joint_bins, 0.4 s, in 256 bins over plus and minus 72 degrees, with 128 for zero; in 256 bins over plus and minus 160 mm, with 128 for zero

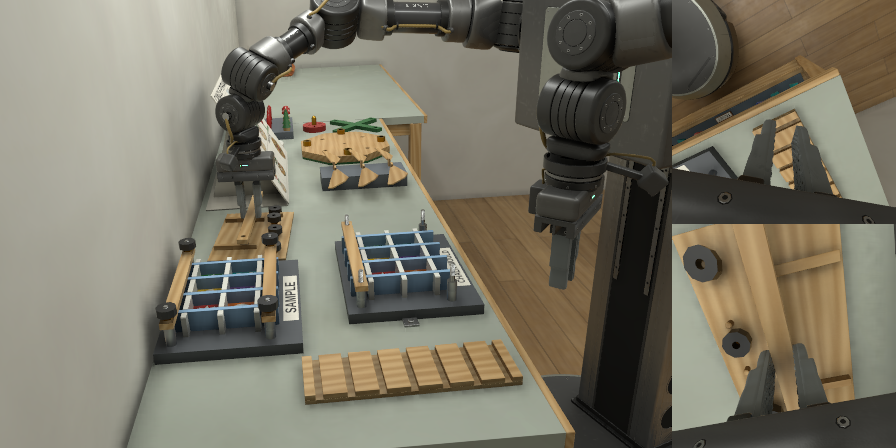R joints 98 25 -128 60 -64 24 -118, 647 -349 817, -1 0 -100, 91 -42 -1, 19. L joints 119 45 -120 125 -71 11 106, 441 310 922, 0 0 -100, 86 50 0, 17. Torso joints 663. Base. Camera 982 857 1304, -37 -85 -39, -91 41 -4

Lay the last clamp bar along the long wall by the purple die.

137 133 144 162 117 115 151 20 128 128 128 128 128 128 128 40 129 128 128 128
